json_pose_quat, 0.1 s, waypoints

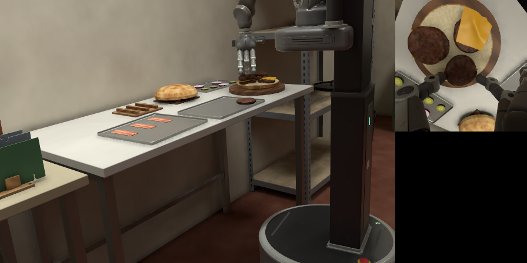R 441 -195 955, 0 0 -100, -43 90 0, 67, tips 0 -46 171, 30 124 157, 0 44 174, -30 124 157. Base. Camera -424 1677 1252, 51 -81 -28, -86 -51 -8
{"arm": {"position": [0.441, -0.195, 0.955], "rotation": [0.001, 0.218, -0.976, 0.001], "gripper": 0.067, "thumb": [0.000, -0.046, 0.171], "index": [0.030, 0.124, 0.157], "middle": [0.000, 0.044, 0.174], "ring": [-0.030, 0.124, 0.157]}, "base": [0.000, 0.000, 0.000]}

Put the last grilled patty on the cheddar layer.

{"arm": {"position": [0.441, -0.195, 0.967], "rotation": [-0.002, 0.222, -0.975, 0.001], "gripper": 0.066, "thumb": [0.000, -0.045, 0.171], "ring": [-0.030, 0.125, 0.157]}}
